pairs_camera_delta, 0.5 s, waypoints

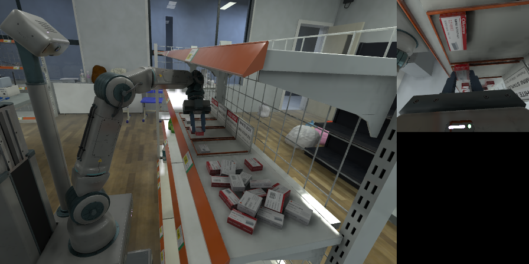R 1 -11 766, 9 96 -26, 97 -3 22, 30. Base. Camera 1280, 5 -92 -38

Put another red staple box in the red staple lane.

position x=-9 y=-6 z=+21 rotation rx=+0.4 ry=+0.0 rz=-0.2 grip=-8 | base forward=+0 left=+0 turn_left=+0.0
